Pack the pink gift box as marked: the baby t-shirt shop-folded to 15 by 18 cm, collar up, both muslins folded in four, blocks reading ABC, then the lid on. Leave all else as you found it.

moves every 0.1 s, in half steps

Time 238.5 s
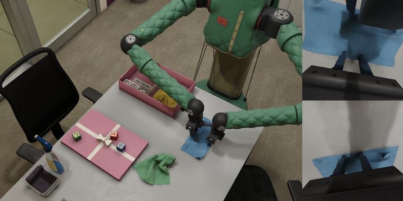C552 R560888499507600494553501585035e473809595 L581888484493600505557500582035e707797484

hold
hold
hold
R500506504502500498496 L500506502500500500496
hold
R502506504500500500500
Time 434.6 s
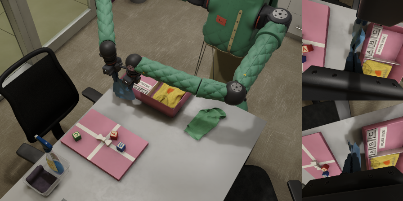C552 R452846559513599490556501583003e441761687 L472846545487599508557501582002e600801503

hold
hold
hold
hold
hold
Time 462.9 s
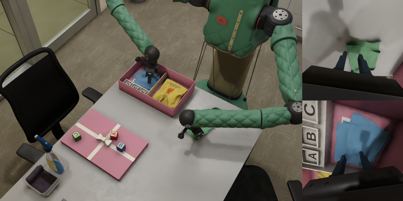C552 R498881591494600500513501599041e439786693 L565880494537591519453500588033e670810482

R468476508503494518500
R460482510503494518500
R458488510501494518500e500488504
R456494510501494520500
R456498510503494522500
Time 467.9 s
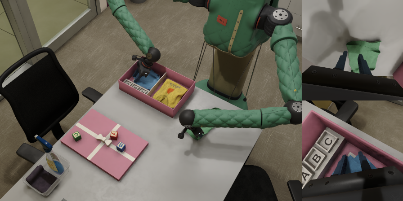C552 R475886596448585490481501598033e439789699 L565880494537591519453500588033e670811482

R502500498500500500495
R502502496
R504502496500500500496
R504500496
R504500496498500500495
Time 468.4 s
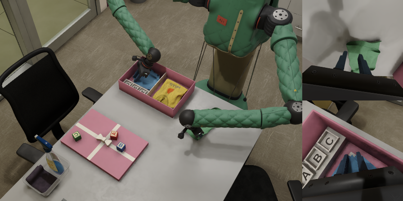C552 R475886596448585490481500598024e439789697 L565880494537591519453500588033e670811482

R502502496
R502502496500500500496
R504502496
R504500494500500498495
hold
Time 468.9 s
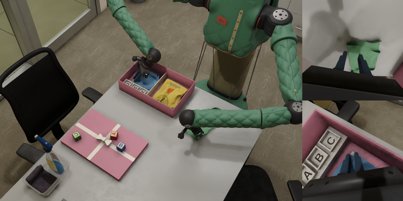C552 R475886594448585490481501598012e439789696 L565880494537591519453500588033e670811482

R502502496
hold
hold
hold
R502496500
R502488500500500500503
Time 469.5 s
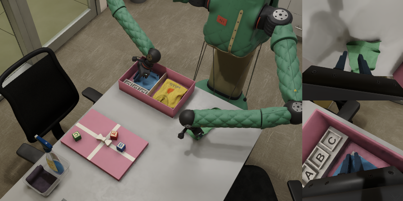C552 R475886594448585490481501598011e439789696 L565880494537591520453500588033e670811482

R502474500
R502462500502500498507
R504450498502504492500 L504498502502498500500
R504442494499508486510e502476508
R504436490497510482500e503470512 L502498500500500500500
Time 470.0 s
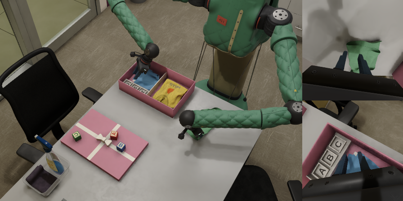C552 R475874593455589492485502599032e439785700 L565880494537591521452500588033e670811482

R505438486497514480508
R505438478495516478500
R503442470495518476506 L504500500
R502448464497520476500 L504502500
R502450460497520478507 L504502502
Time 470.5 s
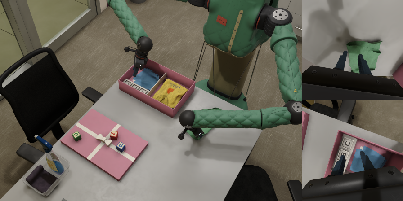C552 R476859585474596494503507600052e440780702 L565881494537591520453500588033e670811482

R502454454497520478500 L502502502
R502458452497520478506e496484462 L502504500
R504462452495520478500e498484460 L504504500
R504466448493520478506 L504502502
R504472448493518476500 L502502502
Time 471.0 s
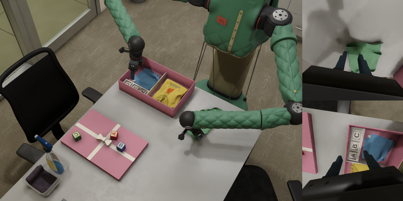C552 R476849571493600493523508597065e439776695 L566882494537591520453500588033e670812482

R504474448493518476506 L502502500
R505478446493518476500 L502502500
R507478446493516476506 L502502500
R507480446493516474500 L502502500
R507482444491516474505 L502502502
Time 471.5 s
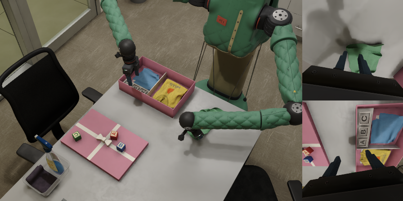C552 R477844556515598486541506591082e439777687 L565884494537591520453500588033e670812482

R507484444491516474500e500508458 L502504502
R509484443491514474505
R509486441491514476500 L504502500
R509490443493512476500 L502502500
R508494452493510478500
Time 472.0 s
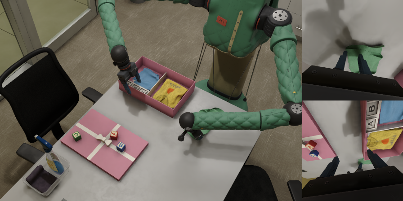C552 R478841540535591476553502585087e439780679 L565885494537591520453500588033e670813482

R506494462493508482503 L502500502
R505496476495506488500 L504500502
R505494486496504494500
R506496494
hold
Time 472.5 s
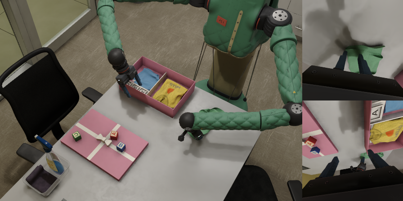C552 R479841535541587472556501583090e439783676 L566885494537591520453500588033e670814482

hold
hold
L502500500
L502502500
L502502502
L502504502
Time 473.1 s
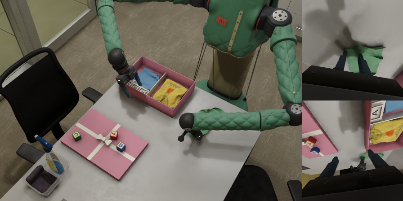C552 R479841535541587472556501583090e439783676 L565886494537591520453500588033e670814482

L502504500
L502504500
L502502502
L502504502
hold
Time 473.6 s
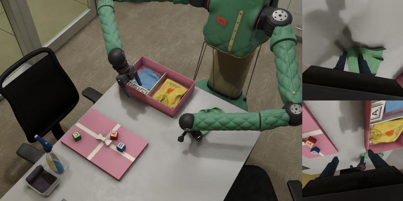C552 R479841535541587472556501583090e439783676 L565887494537591520453500588033e670814482

hold
L504504500500500500493
L504504498
L506504498500500500490
L506504498
L506504496500500500492
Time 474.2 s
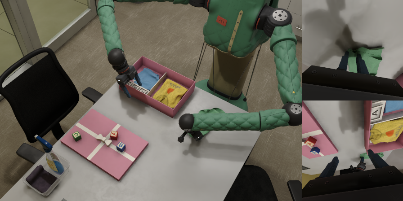C552 R479841535541587472556501583090e439783676 L565887493538590520453500588023e670814482

L508504496
L508502498500500502496
L506502496
L506504496500500500494
L508504494500500500494
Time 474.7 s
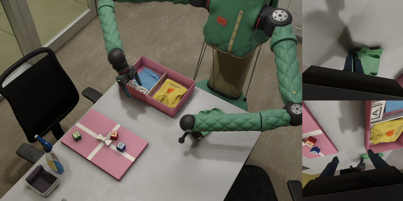C552 R479841535541587472556501583090e439783676 L566887492537591520453500588005e671814482

L508504494
L508504496
hold
hold
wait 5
R502498506502498502500 L504498502
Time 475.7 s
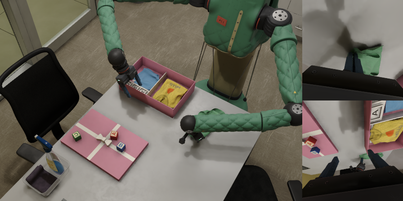C552 R479841535541587472556501583090e439783676 L567887491537591520453500588003e671814482

R503498514502498504494 L504492502
R503498526504496510500 L506480502498500500495
R502498540507492516487 L506466504
R502500552507490520500 L504454506498500504500
R501504560509488524493 L506450508498500506500e506480498
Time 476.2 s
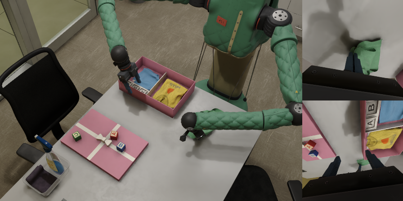C552 R479842543533592478551503586077e439781680 L567881492536591519453500588002e673812482

R499510566509484526500 L508446510498504508500e512478497
R499510564507482526494 L509446512496508510500e512480497
R499516564507480528500 L509448516497510512500e516482497
R499516564507480528494 L509446516499514514500
R499516562507482526500 L509446514499516516500
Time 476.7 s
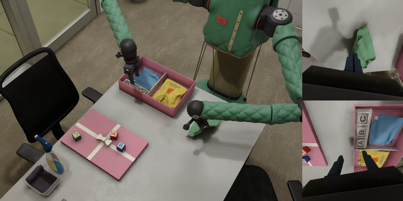C552 R478846561511599488535507593058e439778689 L569867495528595514461498592002e680805481

R497520560507480526495 L507446512497518516500
R497522558507480526500e501500514 L502442510499520516500
R499526560507480526495e501498516 L498434508499522514500
R499526558507480526500 L496432506499524512500
R499528556505480526496 L492434506499526512500
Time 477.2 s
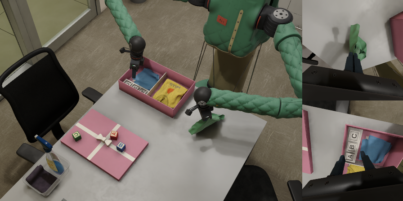C552 R477853577489599494514508599048e440778698 L569851498516598508480496598002e686798481

R500528550505482524500 L488434507501528512500
R500528546505484522497 L486434507500530510500
R500530542505484522500 L482434507498532510500
R502530538505486520500 L480436507498532510500e482472497
R499530530505488518500e498508496 L478438507498530508500
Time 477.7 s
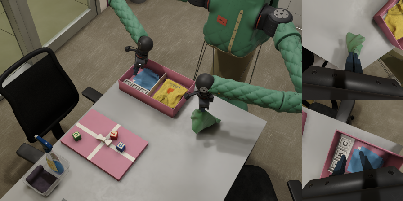C552 R476862590469595495497505600041e440782704 L564833499507600504509496599002e685791480

R497532522503490516500e499504484 L474438507498530506500e468482496
R499530512503492514500e497504478 L468440508498528506500e460484496
R498534506503494514497e495512474 L462452508500526506500
R496528502501494512500 L456450506498526506500
R498526504500496510500 L452456504498524504500
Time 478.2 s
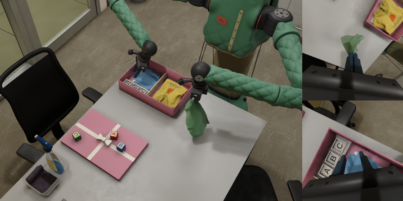C552 R475871593457590494489501599038e440784701 L554818501503600501535498594002e675784480

R500524504500496508500 L448458504498520502500
R500522502500496508500 L448462504498518502500
R500522502500498506500 L446466503500518504500
R502520502500498506500 L448470500500516504500
R502516502 L456476502498512502500
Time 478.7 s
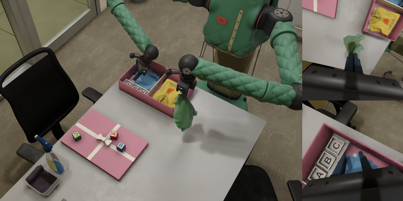C552 R474879593452587493486500599038e439787698 L538809502501600501551499586002e660780481

R502512502498500502500 L464482504498510500500
R502506502 L476486503500508500500e468484506
R504500500 L486492501e480476505
R504498500 L496494500
hold
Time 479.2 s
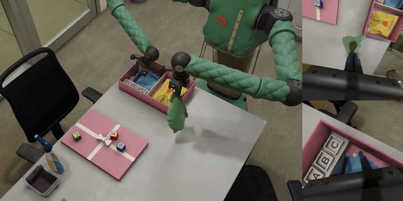C552 R474881593451587493486501599038e439788697 L532806502501600500556499583002e654775482

hold
hold
hold
hold
hold
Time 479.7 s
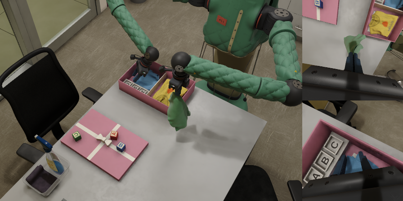C552 R474881593451587493486501599038e439788698 L532806502501600500556499583002e654775482

hold
hold
hold
hold
hold
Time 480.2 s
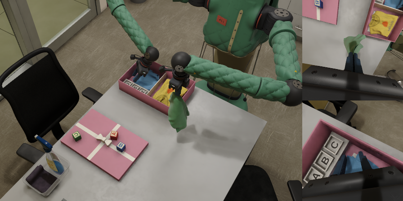C552 R474881593451587493486501599038e439788698 L532806502501600500556499583002e654775482

hold
hold
hold
hold
hold
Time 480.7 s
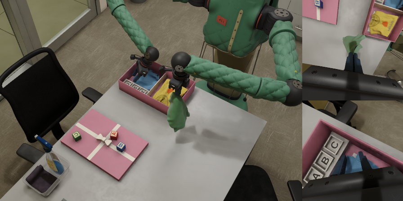C552 R474881593451587493486501599038e439788698 L532806502501600500556499583002e654775482

hold
hold
hold
hold
hold
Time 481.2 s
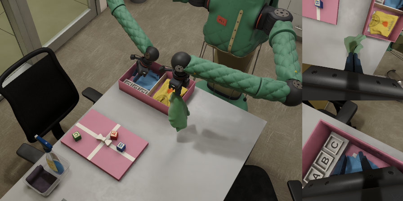C552 R474881593451587493486501599038e439788698 L532806502501600500556499583002e654775482

hold
hold
hold
hold
hold
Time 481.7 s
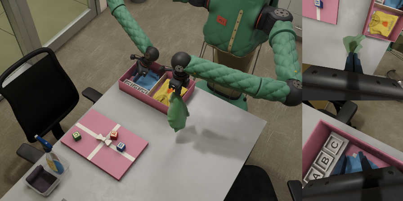C552 R474881593451587493486501599038e439788698 L532806502501600500556499583002e654775482

hold
hold
hold
hold
hold
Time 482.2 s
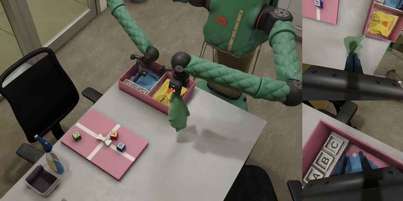C552 R474881593451587493486501599038e439788698 L532806502501600500556499583002e654775482

hold
hold
hold
hold
hold
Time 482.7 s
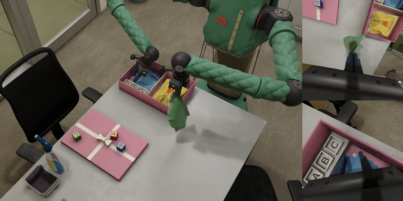C552 R474881593451587493486501599038e439788698 L532806502501600500556499583002e654775482

hold
hold
hold
hold
hold
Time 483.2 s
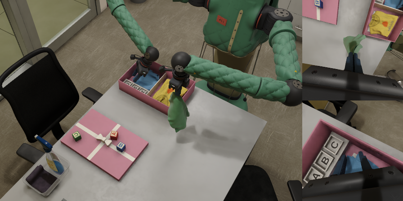C552 R474881593451587493486501599038e439788698 L532806502501600500556499583002e654775482

hold
hold
hold
hold
hold
R502502500
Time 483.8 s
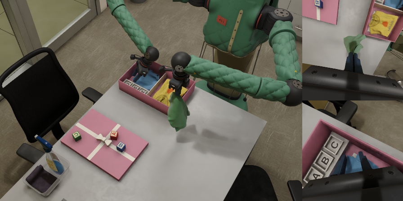C552 R474881593451587493486501599038e439788698 L532806502501600500556499583002e654775482

R502510500
R502512500
R502510500
R502504500
R502500502
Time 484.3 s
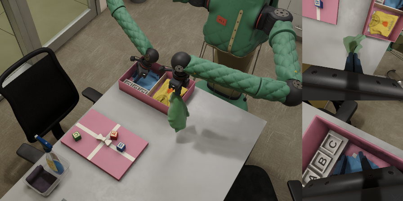C552 R474884593451587493486501599038e439789697 L532807502501600500556499583002e654775482

hold
hold
R504500500
hold
hold
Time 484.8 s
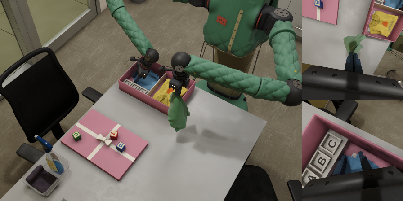C552 R474885593451587493486501599038e439790696 L532806502501600500556499583002e654775482

R502498500
R502500502500500500495
R502500504
R500498506500500500495
R500498506
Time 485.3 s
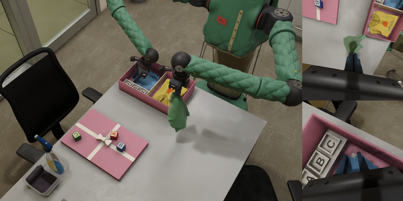C552 R474886594451587493486501599028e439790697 L532806502501600500556499583002e654775482

R502500506500500500496
R502500506
R502500504500500502494
R502500506
R502500506500500500496
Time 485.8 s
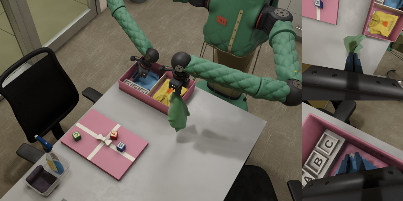C552 R474886595451587493486501599015e439790698 L532806502501600500556499583002e654775482

R500500506
R500502506500500500497
R500502506
hold
hold
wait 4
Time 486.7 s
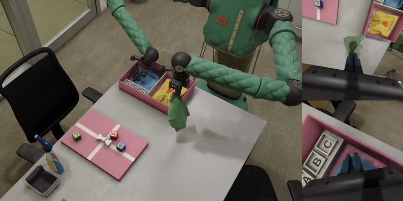C552 R474886596451587492486501599012e439791700 L532807502501600500556499583002e654775482

R500498504
R500494504
R502486502502500498500 L504496500498502502500
R502476500502500498503 L504496500
R502468500502500498500
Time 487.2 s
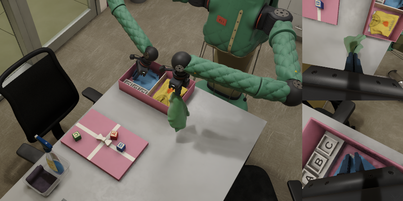C552 R473883597452587493486500599015e439790701 L532806502500600499557501582002e654775482

R502462500502502496507 L502498502
R504456498500506492500 L496496504
R504448494495508486508e503482516 L490496506500498502500
R504444492491510480500e505480524 L486494511500496502500
R504442492489512478505e505482530 L483494513500494500500
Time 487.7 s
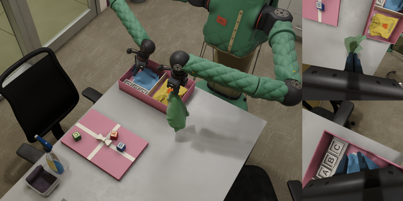C552 R474870595463593492493505600034e440785707 L529806503499600499555501584002e652775482

R504444490487516479500e505488528 L479494513500494500500
R503448486483518481505 L477498515500494500500
R505454484483518483500 L475498515500492500500
R505454480483518483503 L473494515500492500500
R505462480483518481500 L475496515500492502500
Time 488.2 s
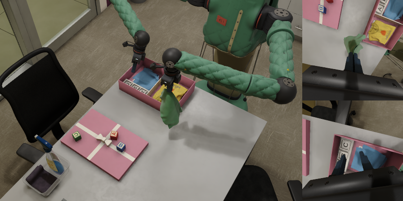C552 R474858590478596483512520597042e442783715 L521806507500600500549500587002e644774484

R505464480483520481503 L473498517500490502500
R505464480483520481500 L473496517500490500500
R507466478483520481500 L473496517500490500500
R505468478485520481500 L473496519500490502500e459498512
R505468476485518481505 L473496517500490502500e463496512
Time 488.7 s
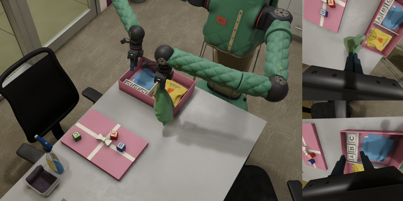C552 R475849584492596472535530589050e443783720 L513806512499600500540501592002e636774486

R505468476485518481500 L475496515500492500500
R505468476485518479500 L475498515500492500500
R505466472485516479500 L475498517500492500500
R505466472485516479503 L477496517500492500500
R505466472485516479500 L479496515500492502500
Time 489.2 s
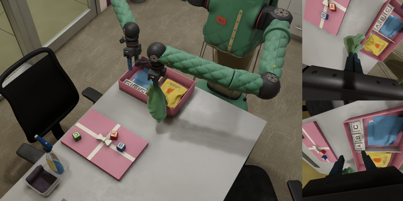C552 R475841577505591459555532577053e444783722 L505806516500600500533500594002e628773489

R505466470485516477500e498496498 L479496515500492502500
R502466468483514477500e500496494 L479496515500492500500
R502468468483514479504 L479498515500492500500
R502470468483514479500 L479498515500494500500
R500466464481512479500 L479492513498494500500e465494516
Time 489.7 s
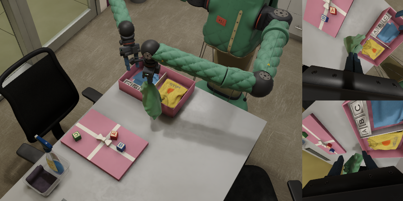C552 R475833568517581444572529563057e444783723 L498805520500600500526500596002e621773492

R500468464481512479500 L481498515498494500500e465494516
R502470464483512479500 L481498515500494502500
R502472462483510479500 L483496513500494502500
R500470460481510479503 L483496513500494500500
R500472462481508479500 L483496513500494500500
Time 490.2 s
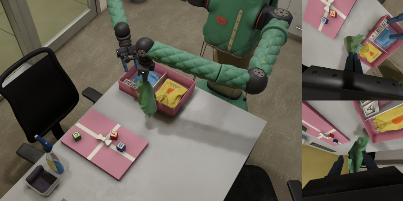C552 R475825557525566429583523551057e444783721 L492806523500600499521501598002e615771495

R500474466481508481500 L485496513500494502500
R503478470485506485500 L488496511500496502500
R503480472487506487500 L490496508500496500500
R501484478489504488500 L494496506
R501486484492504490500 L496498506500498500500
